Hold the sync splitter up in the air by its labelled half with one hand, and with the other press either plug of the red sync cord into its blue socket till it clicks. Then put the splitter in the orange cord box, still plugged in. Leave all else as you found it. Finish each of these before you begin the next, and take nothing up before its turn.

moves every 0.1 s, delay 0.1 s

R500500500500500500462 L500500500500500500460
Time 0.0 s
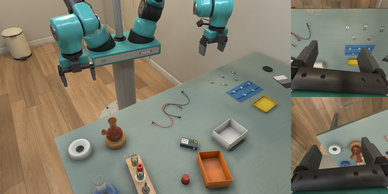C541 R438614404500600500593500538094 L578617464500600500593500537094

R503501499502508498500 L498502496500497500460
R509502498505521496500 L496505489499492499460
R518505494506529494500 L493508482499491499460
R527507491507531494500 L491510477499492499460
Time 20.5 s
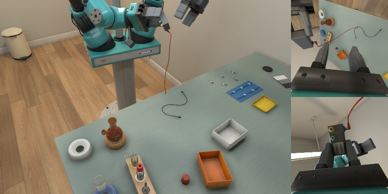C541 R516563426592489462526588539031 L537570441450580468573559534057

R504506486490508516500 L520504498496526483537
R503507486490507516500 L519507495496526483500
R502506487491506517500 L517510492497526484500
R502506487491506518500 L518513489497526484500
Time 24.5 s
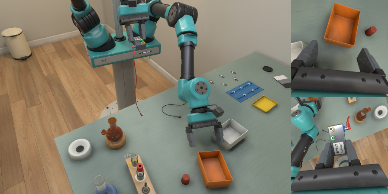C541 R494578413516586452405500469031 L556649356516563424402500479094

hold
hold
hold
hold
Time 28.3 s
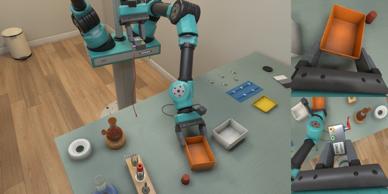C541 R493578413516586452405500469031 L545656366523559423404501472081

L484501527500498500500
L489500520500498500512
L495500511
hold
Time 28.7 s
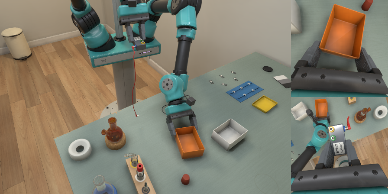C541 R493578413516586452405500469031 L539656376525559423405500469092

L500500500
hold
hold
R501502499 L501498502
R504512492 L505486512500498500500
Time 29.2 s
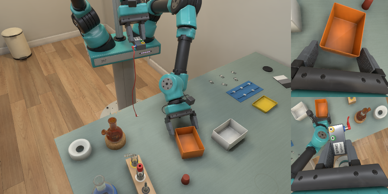C541 R493578413516586452405500469031 L539656376525559423405500469093

R509524483 L511473523500496500500
R515534477 L520468530500495500500
R519538474 L528470533501495500500
R521540472 L534472534501496500500
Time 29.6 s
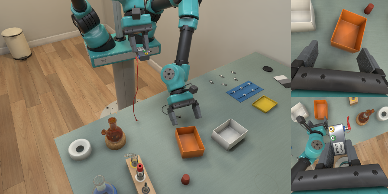C541 R498589405516587452405500469031 L545645386529559425407500464093

R523540472499500500500 L536474534500496500500
R525540473 L539476533500496500500
R526539473 L540477533500497500500
R527539473 L541477532500496500500
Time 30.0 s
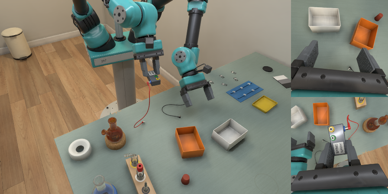C541 R508607394515586452405500469031 L561634401533559426409500459093

R527538474 L540479531501496500500
R528538474 L539481529501494500500
R529538474 L536483526500493500500
R530537474 L522490516
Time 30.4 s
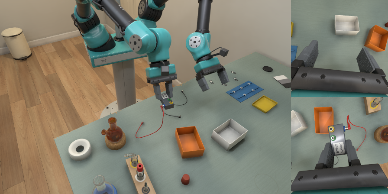C541 R521623382515586452405500469031 L578625414539559429412500452093

R531535475
R532535476
R532533478
R529528482
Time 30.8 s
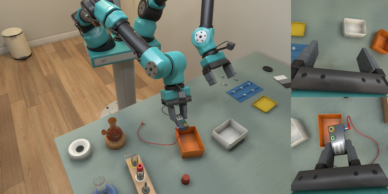C541 R534639372515587452405500469031 L581624417540559430413500450093

R523520487
R513510493
hold
hold
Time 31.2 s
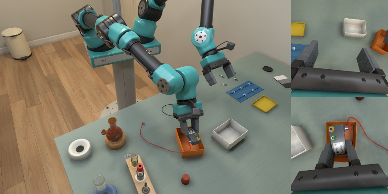C541 R542646368515586452405500469031 L581624417540559430413500450093

hold
hold
R500502500502509501500
R500506501504517501500
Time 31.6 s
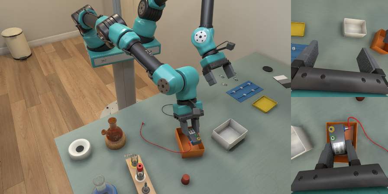C541 R542646367515586452404500471031 L581624417540559430413500450093

R500515502502513501500
R500522500
R500524500500501500500
R500521500
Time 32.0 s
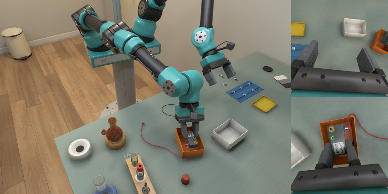C541 R542654368506588453401499486031 L581624417540559430413500450093

R500517500
R500514500
R500507500
hold
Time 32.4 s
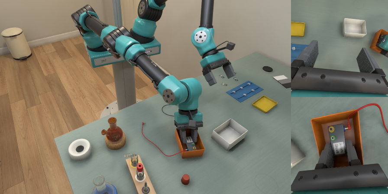C541 R542660368507588453401500486031 L581624417540559430413500450093

hold
hold
hold
R500500500500500500510
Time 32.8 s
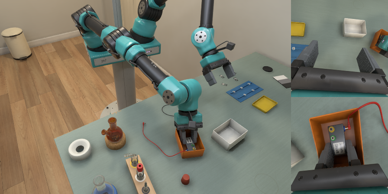C541 R542660368507588453401500486031 L581624417540559430413500450093

R500500500500500500506
hold
hold
R500498500 L501499501
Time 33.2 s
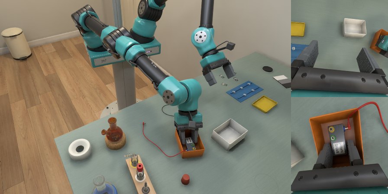C541 R542660368507588453401500486037 L581624417540559430413500450093

R500490501501500500500 L507497505
R500481503500500500500 L514495509
R499471506494500499500 L518494511
R498466509488500498517 L518494511
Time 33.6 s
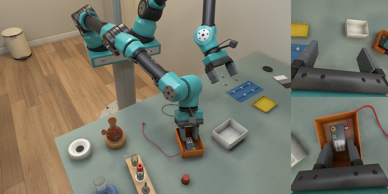C541 R542655369507587452401500486037 L585622420540559430413500450093

R497472519485500498500 L516494510
R496486529485500498500 L514495508
R495499531484500498500 L508497505
R496512526484500498500 L504499502
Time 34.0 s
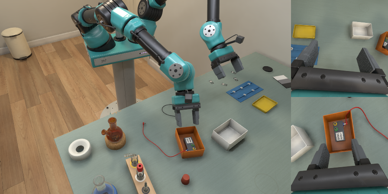C541 R540646378510574434401500486054 L592620424540559430413500451093

R498522519486500498500 L501500501
R500528508487500499500
R501526499490500499500
R500516498494501500500
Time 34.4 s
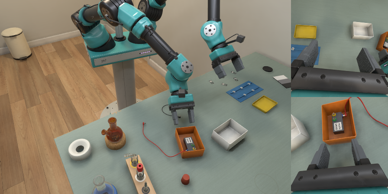C541 R539655384513559420401500485054 L592620424540559430413500450093

R500504499498501500500
hold
hold
hold
R499502495
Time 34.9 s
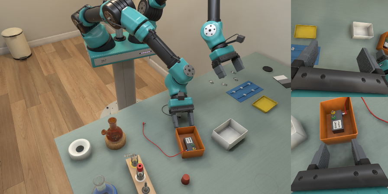C541 R539657384512556418401500485054 L592620424540559430413500450093

R500503489
R503503484500499500500
R506501481
R510500475500498500500
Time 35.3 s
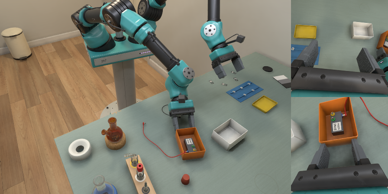C541 R540658379513556418401500485054 L592620424540559430413500450093

R514500470
R516501467500498500500
R517500466499498500500
R515500470499498500500
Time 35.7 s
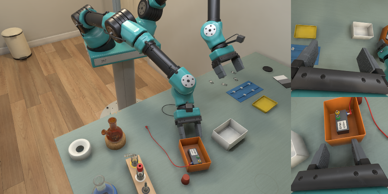C541 R546658365514556419402500483054 L592620424540559430413500450093

R513500476500498500500
R510500480
R508500486499498500500
R505500492
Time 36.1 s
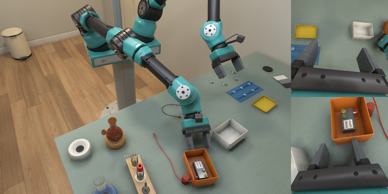C541 R552658356516557419402500481054 L592620424540559430413500450093

hold
hold
hold
R498495507
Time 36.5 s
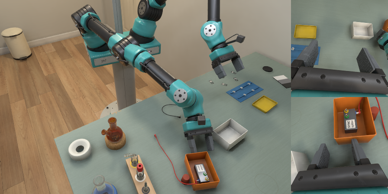C541 R552658355517556419402499479054 L592620424540559430413500450093

R495488515
R492474519 L500500500
R489466520
R487459517
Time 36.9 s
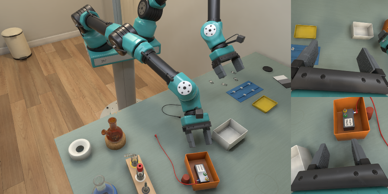C541 R550653360517555419402499479054 L592620424540559430413500450093

R488461513
R492472507
R497488503
hold
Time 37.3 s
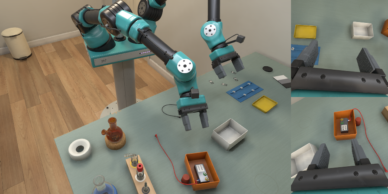C541 R546637365517555418402499479054 L592620424540559430413500451093

hold
hold
hold
hold
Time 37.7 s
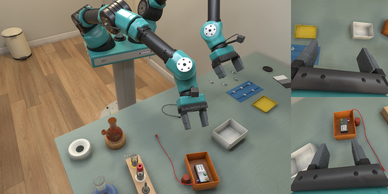C541 R546637365517556419402499479054 L592620424540559430413500450093

hold
hold
hold
hold
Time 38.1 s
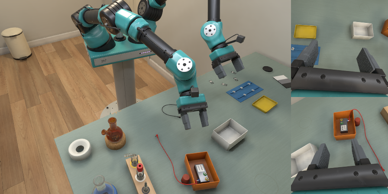C541 R546637365517556419402499479054 L592620424540559430413500450093

hold
hold
hold
hold
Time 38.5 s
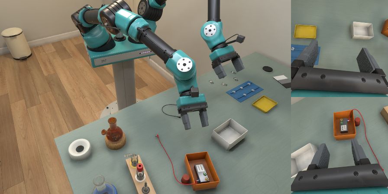C541 R546637365517556419402499479054 L592620424540559430413500450093

hold
hold
hold
hold
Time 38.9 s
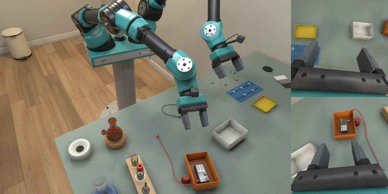C541 R546637365517556419402499479054 L592620424540559430413500450093

hold
R496508495498500499540
R493516489496499498500
R494524483494499498500
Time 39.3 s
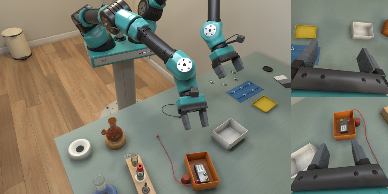C541 R545639364517554418402500479061 L592620424540559430413500450093

R499525480494499499500
R502527479495500499500
R503524479497500499500
R504521482
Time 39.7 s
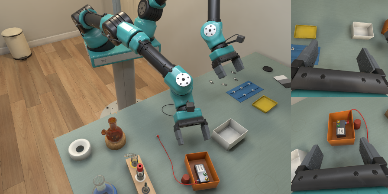C541 R544650355519547414402500478094 L592620424540559430413500450093

R503515484
R503512486
R502510489
R501504494
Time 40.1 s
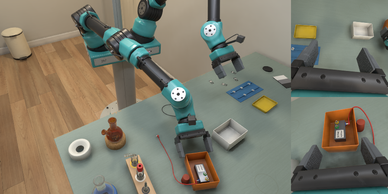C541 R546657349519547414402500478094 L592620424540559430413500450093

R500501497
hold
R500501500500500500478
hold
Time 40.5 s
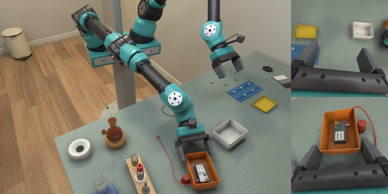C541 R546657347519547414402500478094 L592620424540559430413500450093

hold
hold
hold
hold
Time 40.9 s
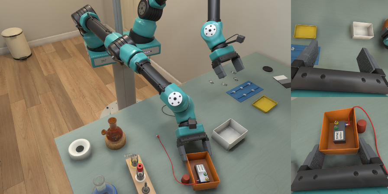C541 R546657347519547414402500478080 L592620424540559430413500450093

R505500502500499500500
R510500504500497500500
R513499506500497500500
R513499506500498500500
R513499506499497500500
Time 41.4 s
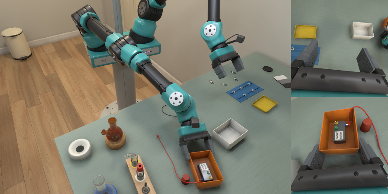C541 R550657349522547415403500475080 L592620424540559430413500450093

R510500505499497500513
R506499503
hold
hold
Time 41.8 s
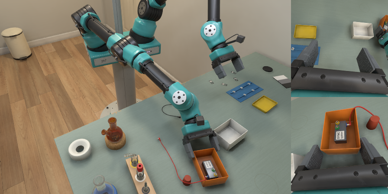C541 R553657351525547415404500472093 L592620424540559430413500450093

hold
hold
R498489507
R494477515
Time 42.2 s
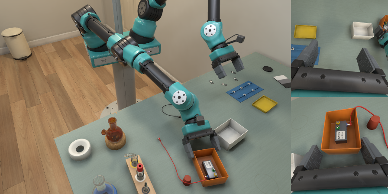C541 R553657352525547415404500472093 L592620424540559430413500450093

R489464521
R484462523
R483459521
R483465518
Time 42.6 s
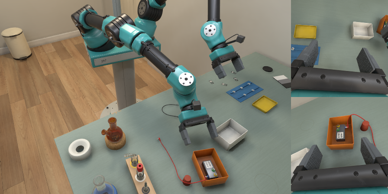C541 R548641360525546415404500472093 L592620424540559430413500450093

R489479511
hold
hold
hold
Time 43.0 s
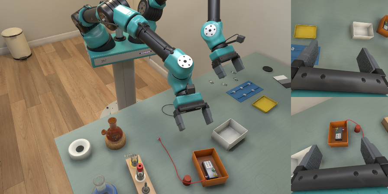C541 R544634364525546415404500472093 L592620424540559430413500450093

R500500500
hold
hold
hold
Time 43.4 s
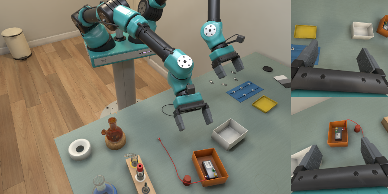C541 R544634364525547415404500472093 L592620424540559430413500450093

hold
hold
hold
hold
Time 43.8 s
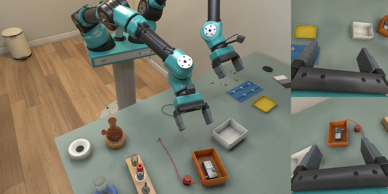C541 R544634364525547415404500472093 L592620424540559430413500450093

done
